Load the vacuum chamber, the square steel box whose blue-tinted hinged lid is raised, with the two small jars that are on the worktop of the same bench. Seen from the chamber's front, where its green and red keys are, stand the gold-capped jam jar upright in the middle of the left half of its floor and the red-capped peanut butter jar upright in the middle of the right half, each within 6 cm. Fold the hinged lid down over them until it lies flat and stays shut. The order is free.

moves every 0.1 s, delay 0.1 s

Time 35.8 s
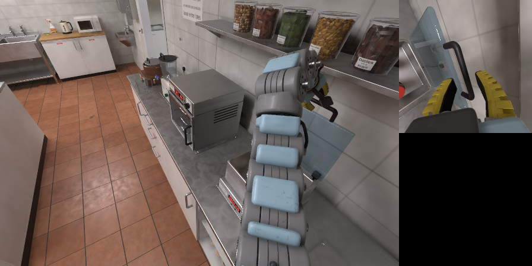C541 R603579384568564537557423530042e541565314

R509509505501500500466
R505506503
hold
hold
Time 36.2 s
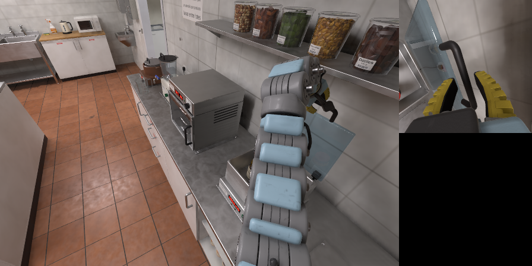C541 R607583386567564537557423529031e543566315

R500501500
hold
hold
R500502500500499500496
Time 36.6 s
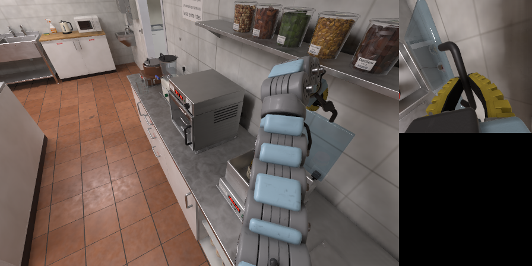C541 R607582386568564537557423529013e543567315

hold
hold
R491503495499500500500
R481505490499500501500
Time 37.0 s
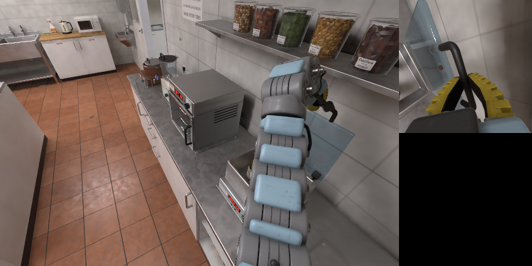C541 R606582386568563538556423530012e543567315

R471509484
R466511482499500501500e472520490
R470511485e468522500
R477510489e467523511
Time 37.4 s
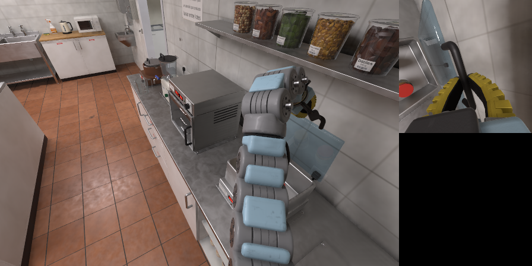C541 R593586379567564538556423530012e534575310

R480510490e466522516
R480510490498501501500e463519515
R476514488e458519515
R470518485e449520513
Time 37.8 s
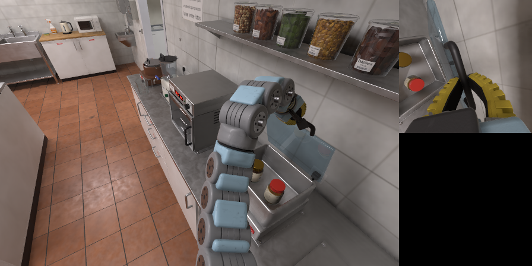C541 R584590374566565538557424530012e518585315

R465523482498500501500e444520510
R464527482e444519506
R466529483498501501500e449518503
R470529485498501501504e457517501
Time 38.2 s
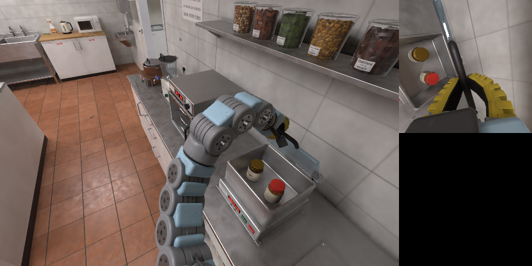C541 R570601366565566538558425531012e494594318

R473529486498501501500e464521502
R474531487498501501500e469528503
R474532487498501501504
R474535487
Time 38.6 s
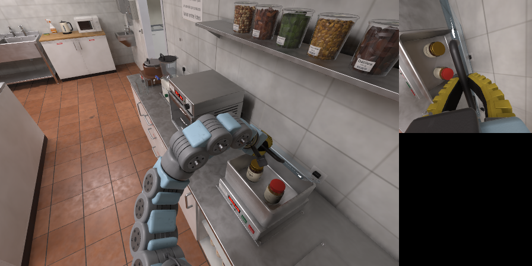C541 R558614360565567537559426531011e477604318

R475539488499500501500
R477541489
R479543490499500502500
R482545492e488540486
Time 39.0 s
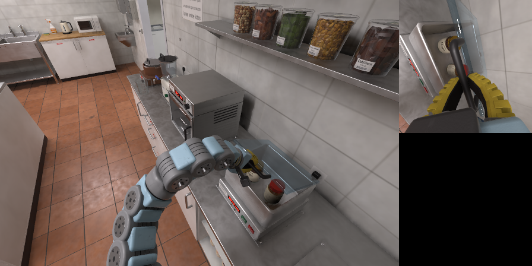C541 R549632355564568536560427532011e463616312

R484544493e492542484
R487545495499500501500
R490544497499500502500
R492537498
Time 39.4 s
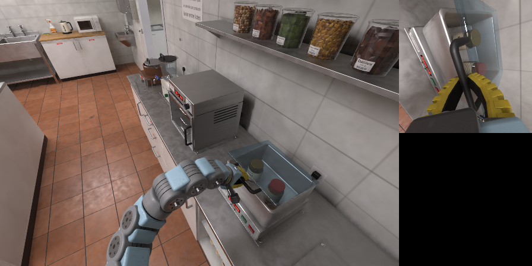C541 R544653352563569535561428533010e459632304

R494527499
R495520499
R495515500
R496508500500500501500
